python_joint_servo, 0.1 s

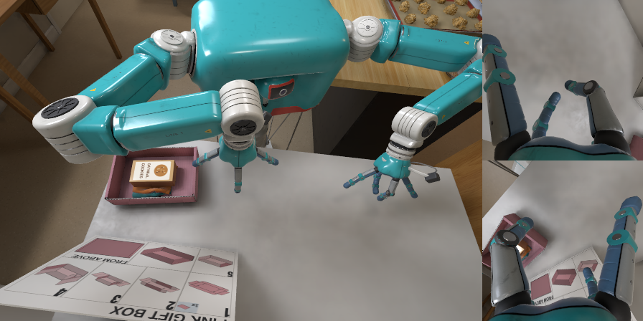R joints 95 56 -59 118 111 -100 94, 361 -154 986, -4 1 -100, 99 -15 -4, 110, tips 0 -62 123, 94 0 111, 0 61 123, -96 0 108. L joints 79 79 -75 131 63 -61 -120, 468 245 875, 52 -17 -84, 79 -28 55, 14, tips 0 14 123, 96 0 109, 0 -14 123, -96 0 108. Torso joints 336. Base. Camera 606 -216 1488, -45 13 -88, 19 98 5
right.servo_j([1.653, 0.980, -1.021, 2.067, 1.932, -1.746, 1.646])
right.gripper.move(0.110)
right.move_thumb(0.000, -0.062, 0.123)
right.move_index(0.094, 0.000, 0.111)
right.move_middle(0.000, 0.061, 0.123)
right.move_ring(-0.096, 0.000, 0.108)
left.servo_j([1.374, 1.382, -1.310, 2.292, 1.092, -1.057, -2.091])
left.gripper.move(0.014)
left.move_thumb(0.000, 0.014, 0.123)
left.move_index(0.096, 0.000, 0.109)
left.move_middle(0.000, -0.014, 0.123)
left.move_ring(-0.096, 0.000, 0.108)
torso.move(0.336)
base.move(0.000, 0.000, 0.000)

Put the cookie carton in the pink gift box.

right.servo_j([1.675, 0.908, -1.041, 1.998, 1.907, -1.747, 1.649])
right.move_index(0.097, 0.000, 0.108)
right.move_middle(0.000, 0.062, 0.123)
left.move_ring(-0.095, 0.000, 0.109)
